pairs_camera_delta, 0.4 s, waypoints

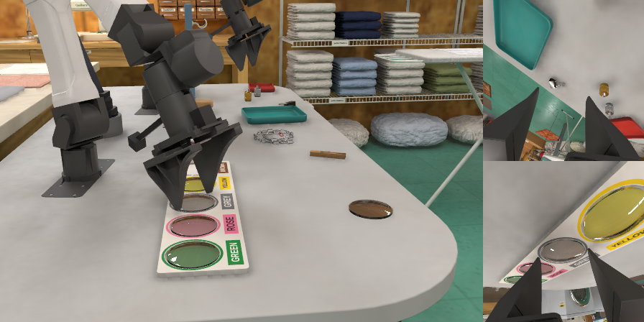R -77 51 738, 40 92 4, 54 -27 80, 75. L 13 -283 1399, 44 87 22, -45 1 89, 75. Camera 303, -1 -95 -32

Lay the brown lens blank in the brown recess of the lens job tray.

R: position x=+23 y=-21 z=-9 rotation rx=+0.2 ry=-1.5 rz=+0.0 grip=-1
